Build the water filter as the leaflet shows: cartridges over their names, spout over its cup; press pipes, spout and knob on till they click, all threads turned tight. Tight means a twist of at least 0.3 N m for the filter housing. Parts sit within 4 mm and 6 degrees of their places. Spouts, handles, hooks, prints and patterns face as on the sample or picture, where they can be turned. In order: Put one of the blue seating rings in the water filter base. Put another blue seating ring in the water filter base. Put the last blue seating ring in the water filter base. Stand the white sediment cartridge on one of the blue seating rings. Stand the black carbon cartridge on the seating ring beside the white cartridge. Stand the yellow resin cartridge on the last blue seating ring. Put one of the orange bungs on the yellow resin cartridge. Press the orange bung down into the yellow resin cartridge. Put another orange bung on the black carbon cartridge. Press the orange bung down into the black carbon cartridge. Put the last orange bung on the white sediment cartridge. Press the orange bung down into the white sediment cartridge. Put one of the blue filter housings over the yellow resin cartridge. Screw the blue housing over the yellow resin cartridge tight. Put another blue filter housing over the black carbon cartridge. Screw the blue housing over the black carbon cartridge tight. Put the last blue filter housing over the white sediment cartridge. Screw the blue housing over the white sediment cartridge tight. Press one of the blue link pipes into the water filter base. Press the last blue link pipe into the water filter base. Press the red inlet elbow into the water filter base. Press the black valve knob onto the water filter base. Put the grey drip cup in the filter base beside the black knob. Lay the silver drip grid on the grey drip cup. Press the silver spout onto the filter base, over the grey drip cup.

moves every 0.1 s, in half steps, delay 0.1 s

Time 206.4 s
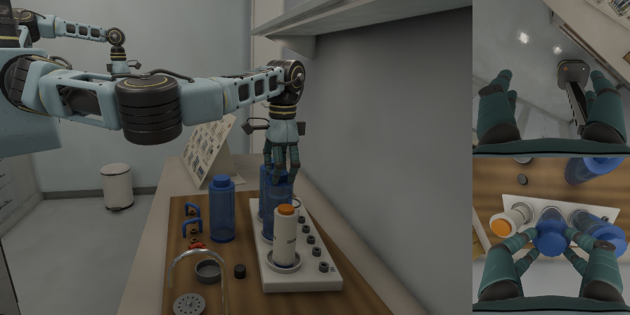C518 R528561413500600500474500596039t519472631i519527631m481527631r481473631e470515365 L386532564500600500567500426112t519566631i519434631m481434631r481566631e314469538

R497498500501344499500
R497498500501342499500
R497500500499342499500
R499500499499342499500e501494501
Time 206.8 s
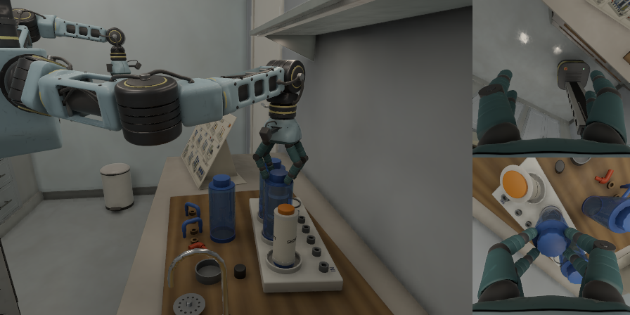C518 R528561414500600501410500543039t519472631i519527631m481527631r481473631e470515365 L386532564500600500567500426112t519566631i519434631m481434631r481566631e314469538

R499498499499344499500
R499498499500352500500
R496498498500392500500
R496498498500438500500
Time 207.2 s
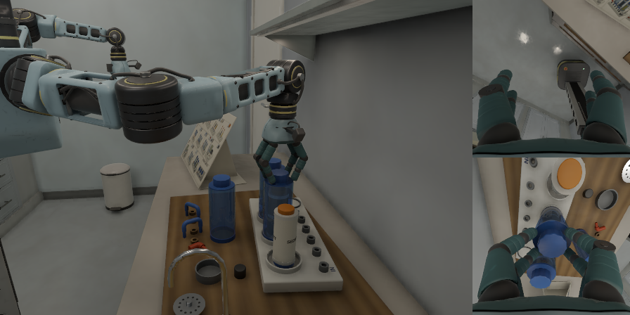C518 R529561414500600500408500462039t519472631i519527631m481527631r481473631e470514365 L386532564500600500567500426112t519566631i519434631m481434631r481566631e314469538

hold
hold
hold
hold
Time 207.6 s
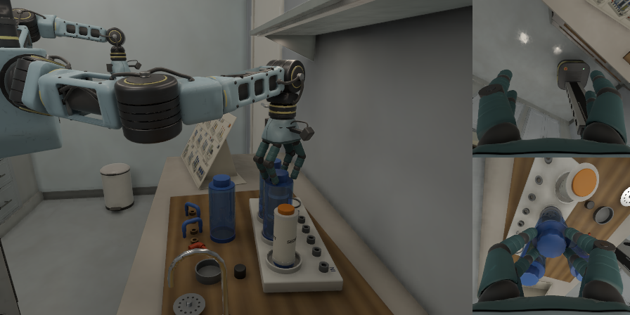C518 R528561413500600500416500446039t519472631i519527631m481527631r481473631e470514365 L386532564500600500567500426112t519566631i519434631m481434631r481566631e314469538

R497500500500504500500t499510500i500490500m500495500r500505500
R497500500500508500500
R497500500500518500500t500504500i500496500m500495500
R499498499501530499500t500501500i500499500m500495500r500505500
R497498500500554500500t500499500i500501500m500499500r500505500
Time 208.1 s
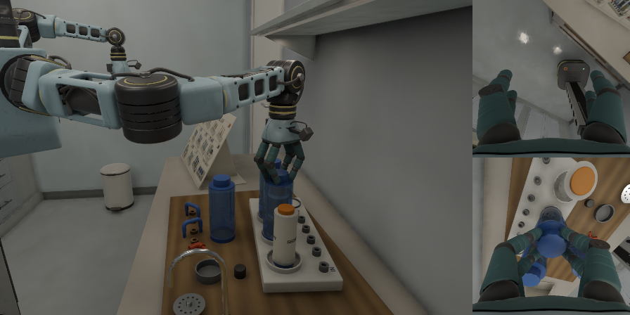C518 R528561413500600500413500451026t519479631i519521631m481524631r481477631e470514365 L386532564500600500567500426112t519566631i519434631m481434631r481566631e314469538

R497498500500578500500t500502500i500496499m500495499r500503499
R497500500500608500500t500507498i500489497m500488496r500510497
R499500499500632500500t500509497i500485495m500485495r500513495
R499498499500650500500t500509497i500484495m500484495r500515495
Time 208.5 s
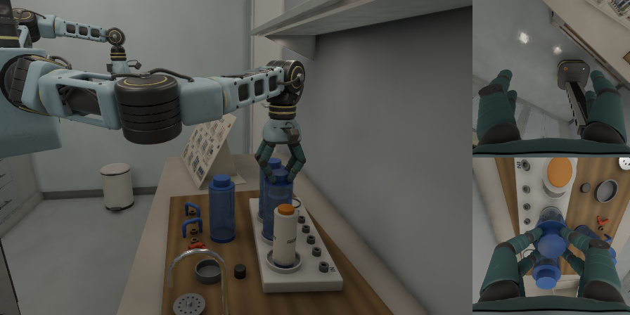C518 R528561413500600500400500492023t519480630i519520631m481522631r481479631e470515365 L386532564500600500567500426112t519566631i519434631m481434631r481566631e314469538

R499498499500658500500t500509497i500483494m500483494r500516494
R500498500500660500500t500510497i500481493m500481493r500518494
R500498500500660500500
R500498500500660500500e503494503
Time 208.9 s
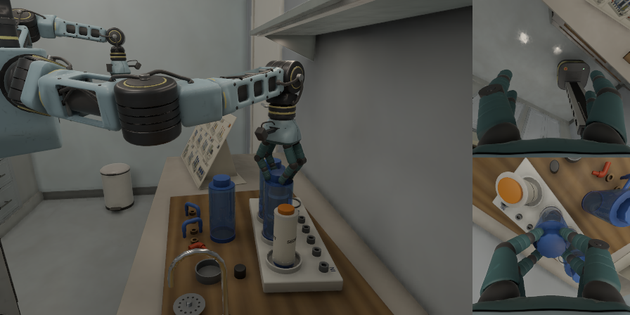C518 R528561413500600500429500570021t519482630i519519631m481521631r481480630e470515365 L386532564500600500567500426112t519566631i519434631m481434631r481566631e314469538

R500498500500660500500
R500498500500660500500
R500498500500660500500
R501498499500660500500
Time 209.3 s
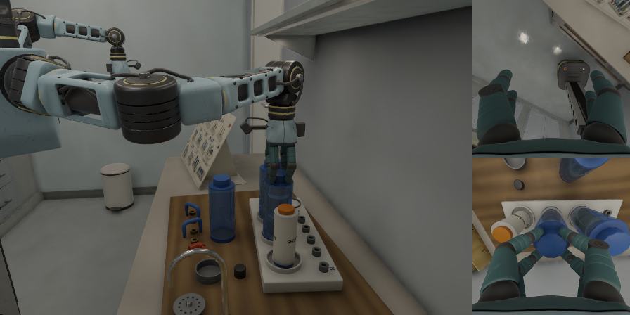C518 R528562414500600500508500600021t519482630i519519630m481520631r481480631e470515365 L386532564500600500567500426112t519566631i519434631m481434631r481566631e314469538

R501498499500660500500
R500498497501660499500
R500498497501660499500
R500498497501660499500
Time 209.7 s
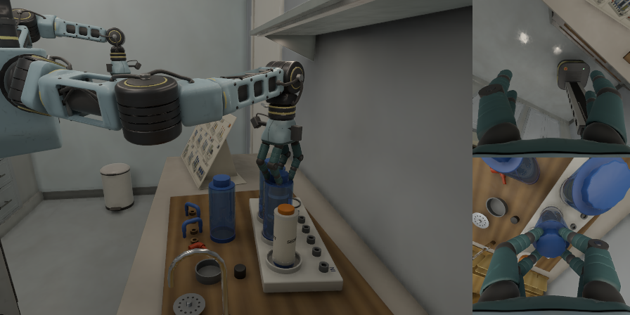C518 R528562414500600500581500558021t519481630i519518630m481520631r481480631e470515365 L386533564500600500567500426112t519566631i519434631m481434631r481566631e314469538

R500498497500662500500
R500498497500662500500
R500498497500656500500
R500498497500632500500
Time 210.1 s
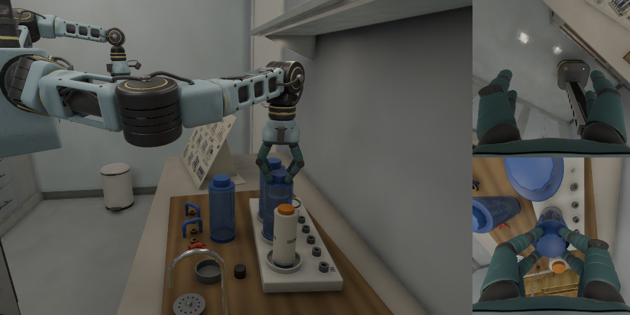C518 R528562414500600500597500474021t519481630i519518630m481520631r481480631e470516365 L386532564500600500567500426112t519566631i519434631m481434631r481566631e314469538

R497498497500606500500e500496500
R497498497500584500500
R497498497500574500500
R499498499500570500500
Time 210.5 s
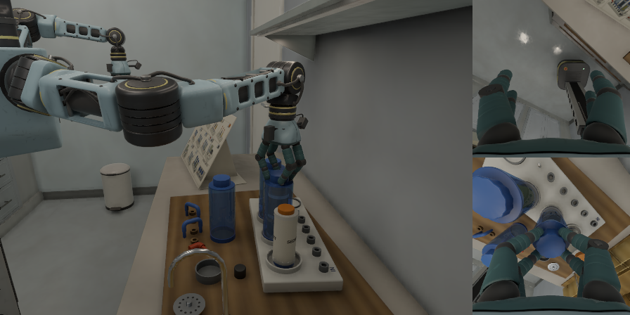C518 R528562414499600500565500424021t519481630i519518630m481520631r481480631e470516365 L386532564500600500567500426112t519566631i519434631m481434631r481566631e314469538

R499498499499570499500
R499498499499568499500
R499498499499568499500
R499498499500568500500
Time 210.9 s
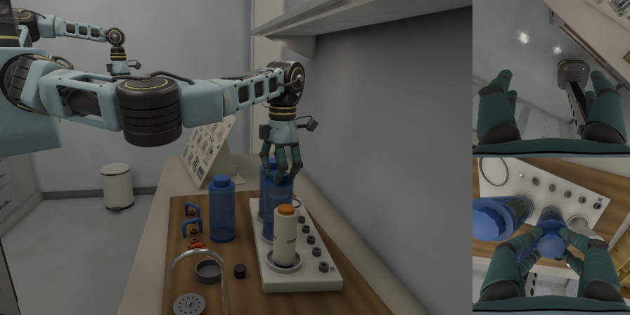C518 R528562414500600500532500405021t519481630i519518630m481520631r481480631e470516365 L386532564500600500567500426112t519566631i519434631m481434631r481566631e314469538

R499498499501568499500
R499498499501570499500
R499498499500570500500m501483494r501518493
R499498499500570500500
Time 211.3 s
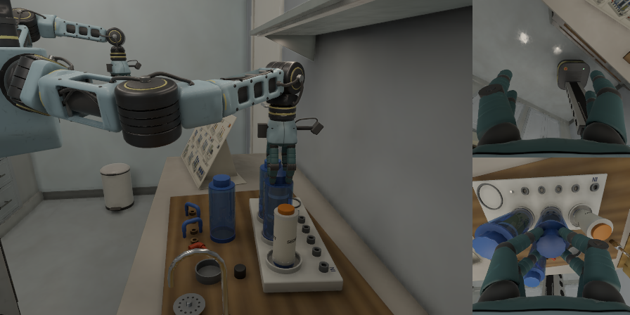C518 R528562414500600500495500400021t519481630i519518630m481520631r481480631e469516365 L386532564500600500567500426112t519566631i519434631m481434631r481566631e314469538

R499498499500568500500
R499498499500568500500
R499498499500564500500
R499498499500548500500
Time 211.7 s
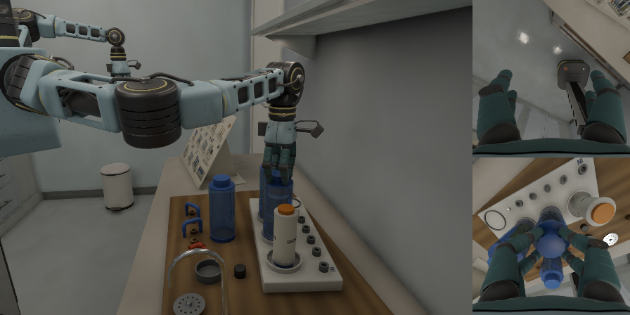C518 R528562414500600500459500409021t519481630i519518630m481520631r481480631e469516365 L386532564500600500567500426112t519566631i519434631m481434631r481566631e314469538

hold
hold
hold
hold
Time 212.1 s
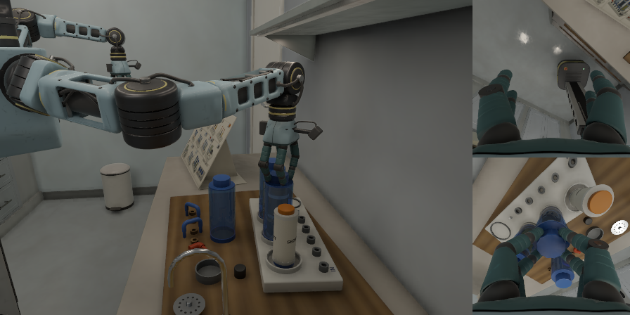C518 R528562413500600500444500417021t519481630i519518630m481520631r481480631e469516365 L386532564500600500567500426112t519566631i519434631m481434631r481566631e314469538

hold
R499498499500494500500t500505498i500491497m500491497r500510497
R499498499500484500500t500501500i500501500m500501500r500500501
R499498499500462500500t500498500i500502500m500502500r500498500
R499498499500436500500t500496500i500504500m500504500r500496500e501494501
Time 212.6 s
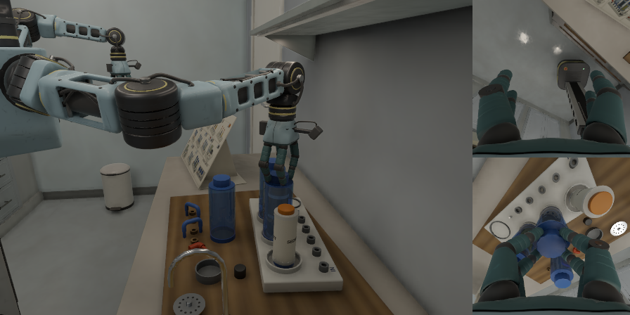C518 R528562414500600500448500415023t519481630i519520631m481522631r481479631e469516365 L386532564500600500567500426112t519566631i519434631m481434631r481566631e314469538

R499498499499404499500t500493500i500506500m500506500r500494499
R499498499499380499500t500492501i500507500m500506500r500494500
R497500500500366500500i500505500m500503500r500496500
R497498500500360500500t499498500i500502500r500499500
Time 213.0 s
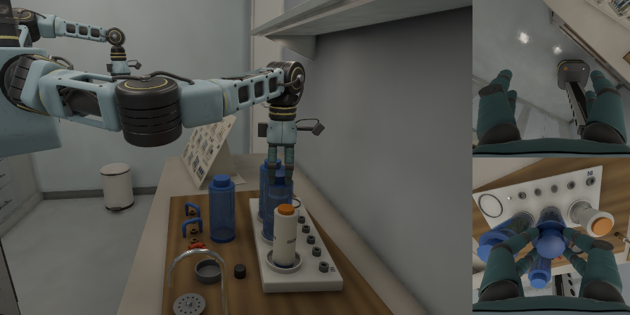C518 R529562413500600500496500400036t519474631i519526631m481527631r481473631e470516365 L386532564500600500567500426112t519566631i519434631m481434631r481566631e314469538

R497498500500358500500
R497498500500356500500
R497498500500356500500
R497498500500356500500
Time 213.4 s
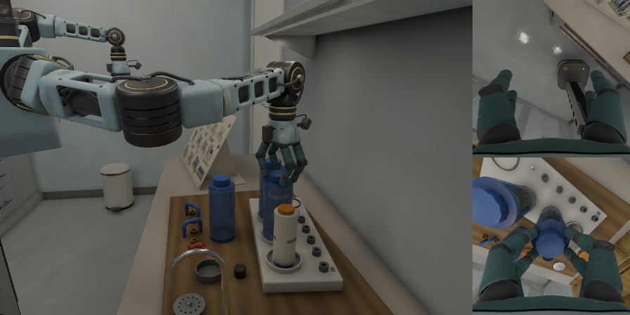C518 R529562414500600500567500426038t518473631i519527631m481528631r481472631e470516365 L386532564500600500567500426112t519566631i519434631m481434631r481566631e314469538

R499498499500356500500
R499498499500364500500
R497500497500400500500
R496500498500442500500
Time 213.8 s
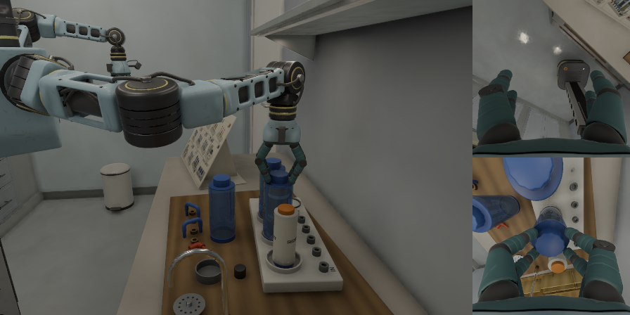C518 R529562414500600500600500494038t518473631i519527631m481528631r481472631e470516365 L386532564500600500567500426112t519566631i519434631m481434631r481566631e314469538

hold
R497498500
hold
hold
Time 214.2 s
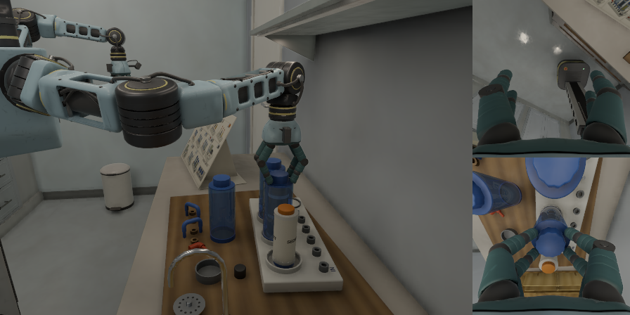C518 R528562413500600500599500511038t518473631i519527631m481528631r481472631e470516365 L386532564500600500567500426112t519566631i519434631m481434631r481566631e314469538

R497498500500504500500t500509500i500495500m500495500r500505500
R497498500500510500500
R497498500500520500500t500504500m500495500r500505500e500494500
R499498499501528499500t500498500i500495500m500495500r500505500
R499500499501542499500i500496500m500495500r500505500
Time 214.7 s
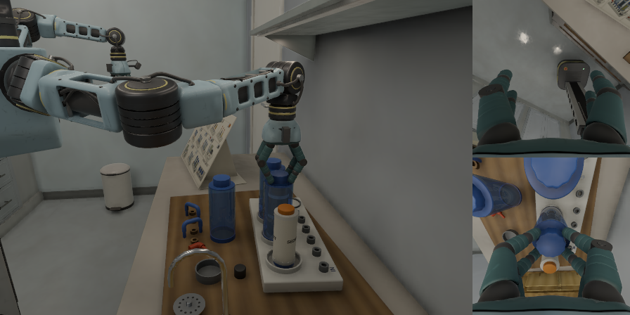C518 R528562414500600500600500507029t518478631i519523631m481523631r481477631e470516365 L386532564500600500567500426112t519566631i519434631m481434631r481566631e314469538

R499500499500552500500i500496500r500502500
R499500499500560500500t500506498i500495498m500495498r500506498
R497500500500564500500t500511497i500488495m500488495r500514495
R497500500500564500500t500515496i500482493m500482493r500520493
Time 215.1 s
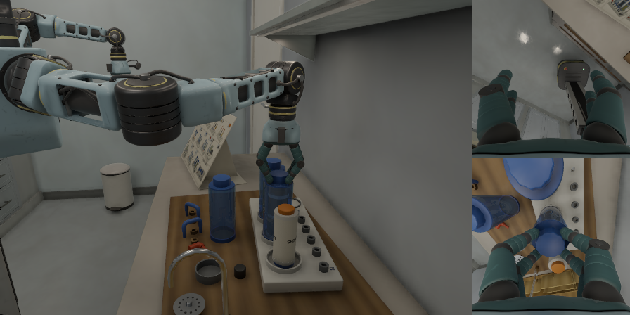C518 R528562413500600500598500481028t518476631i519520631m481520631r481478631e470515365 L386532564500600500567500426112t519566631i519434631m481434631r481566631e314469538

R497498500500564500500
R500498500500564500500r500519493
R500498500500564500500t500511496i500482493r500518493
R500498500501564499500
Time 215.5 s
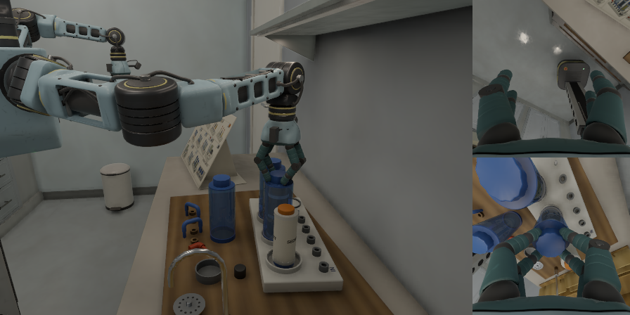C518 R528562413500600500586500448024t518479630i519519630m481518630r481480631e470516365 L386532564500600500567500426112t519566631i519434631m481434631r481566631e314469538

R500498500501564499500
R500498500500564500500
R500498500500564500500
R500498500500566500500
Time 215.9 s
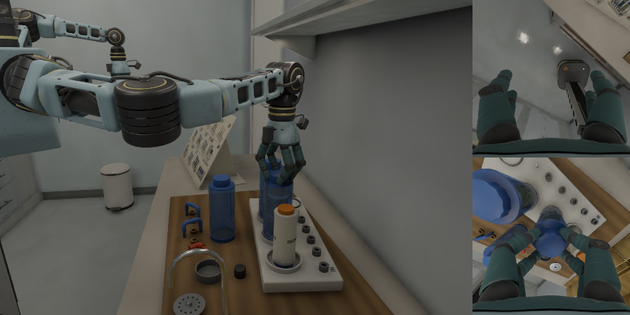C518 R528562413500600500563500422024t519479630i519519630m481518630r481480631e470516365 L386532564500600500567500426112t519566631i519434631m481434631r481566631e314469538

R500498500500566500500
R500498500500566500500
R500498500500566500500i500483494
R500498500499566499500
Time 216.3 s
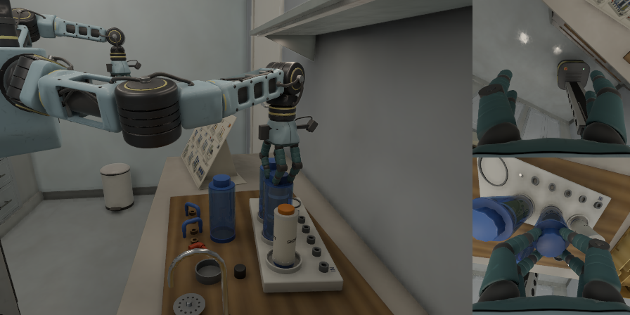C518 R528562413499600500532500405024t518479630i519519630m481519630r481481630e470516365 L386532564500600500567500426112t519566631i519434631m481434631r481566631e314469538

R500498500499564499500
R499498499500490500500
Rt500511497i500485494m500482493r500515494
hold
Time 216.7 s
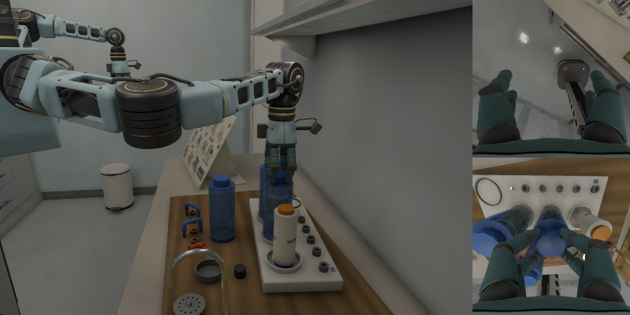C518 R528562414500600500507500400024t519479630i519519630m481519630r481483630e470516365 L386532564500600500567500426112t519566631i519434631m481434631r481566631e314469538

hold
hold
R500498500500508500500m500485494
R501498499501518499500
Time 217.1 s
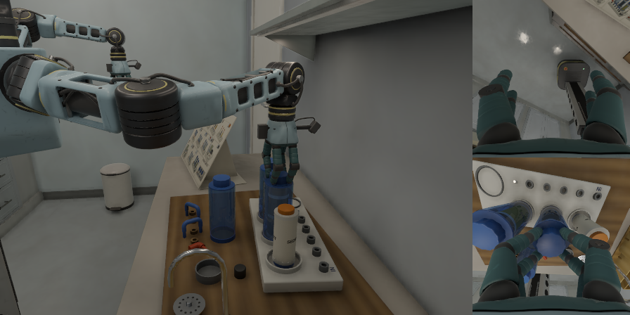C518 R528562413499600500519500402023t520481630i519520630m481517630r481481630e470516365 L386532564500600500567500426112t519566631i519434631m481434631r481566631e314469538

R501498499501526499500
R501498499501530499500
R501498499500532500500
R501498499500534500500i501483494m501483493r501516494
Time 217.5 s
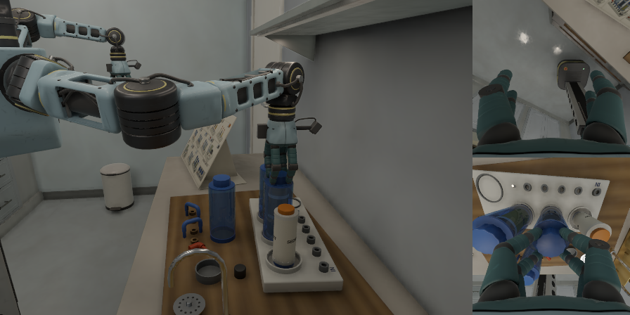C518 R528562413500600500509500400023t519480630i519519630m481518630r481482630e469516365 L386532564500600500567500426112t519566631i519434631m481434631r481566631e314469539

R499500499500496500500
Ri501483494m501483493r501514495
hold
hold
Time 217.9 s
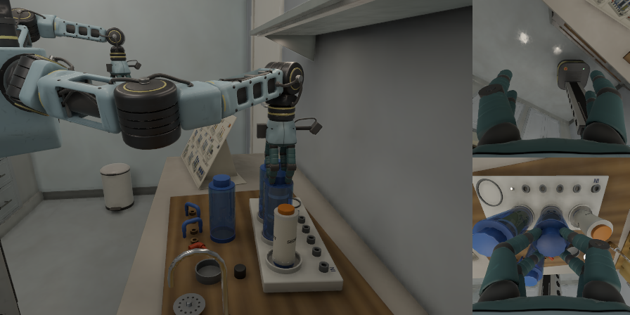C518 R528562414500600500507500400024t519479630i519520630m481518630r481483630e469517365 L386532564500600500567500426112t519566631i519434631m481434631r481566631e314469539

hold
R500500500500506500500
R500500500500508500500i501483494m501484494r501515494
R500500500500508500500
hold
